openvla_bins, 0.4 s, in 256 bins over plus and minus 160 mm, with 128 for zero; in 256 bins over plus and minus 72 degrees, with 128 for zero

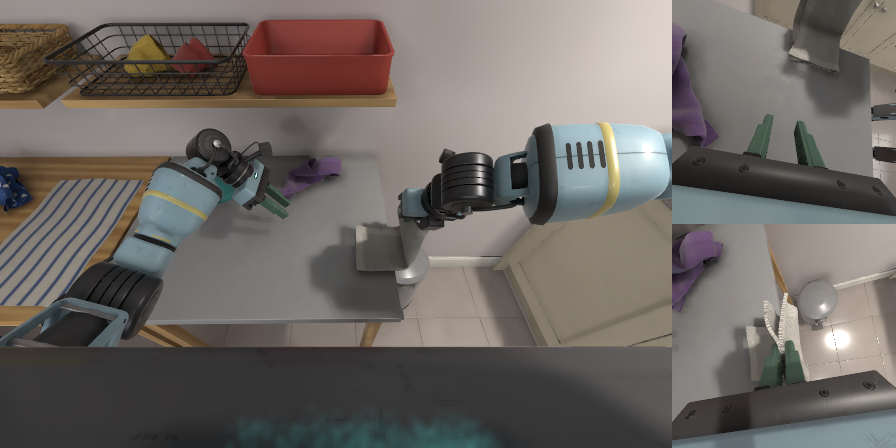R 168 -15 582, -11 21 97, 99 5 10, 6. L -131 -40 652, 62 53 58, 1 73 -68, 31. Base. Head 0 52. Camera 581, 0 -62 -79

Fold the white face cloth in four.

105 135 137 128 139 119 14 128 128 128 128 128 128 71 128 128 128 128 128
